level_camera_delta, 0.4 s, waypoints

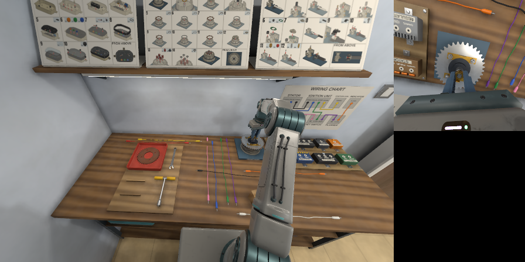R 375 627 669, 0 100 0, -97 0 -25, 18. Base. Head 2 41. Camera 761, 0 66 75, 100 0 0

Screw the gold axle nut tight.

R500500499500603500482 B500500500
